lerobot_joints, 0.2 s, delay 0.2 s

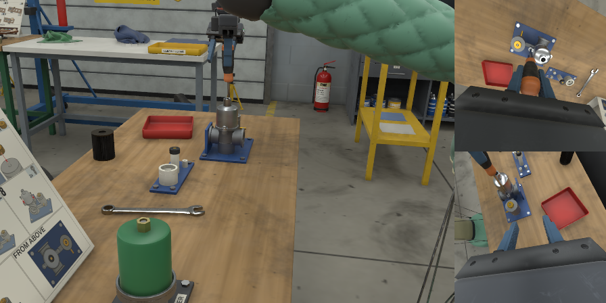R joints 97 54 -91 93 -52 69 123, 836 -247 226, -1 66 -75, 100 1 0, 50. L joints 107 20 -96 95 106 -89 -91, 756 -76 253, 0 0 -100, -26 96 0, 29. Torso joints 564. Camera 399 1098 467, 27 -89 -36, -95 -30 2
{"right_j1.pos": 96.6, "right_j2.pos": 54.5, "right_j3.pos": -90.9, "right_j4.pos": 92.7, "right_j5.pos": -52.4, "right_j6.pos": 69.4, "right_j7.pos": 122.7, "right_grip.pos": 46, "left_j1.pos": 107.5, "left_j2.pos": 20.4, "left_j3.pos": -95.7, "left_j4.pos": 94.8, "left_j5.pos": 106.0, "left_j6.pos": -88.9, "left_j7.pos": -91.3, "left_grip.pos": 26, "t1.pos": 563.7}

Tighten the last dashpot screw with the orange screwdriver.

{"right_j1.pos": 96.6, "right_j2.pos": 54.5, "right_j3.pos": -90.9, "right_j4.pos": 92.7, "right_j5.pos": -52.4, "right_j6.pos": 69.4, "right_j7.pos": 122.7, "right_grip.pos": 46, "left_j1.pos": 104.4, "left_j2.pos": 20.0, "left_j3.pos": -91.9, "left_j4.pos": 94.6, "left_j5.pos": 103.2, "left_j6.pos": -91.9, "left_j7.pos": -141.7, "left_grip.pos": 0, "t1.pos": 563.9}
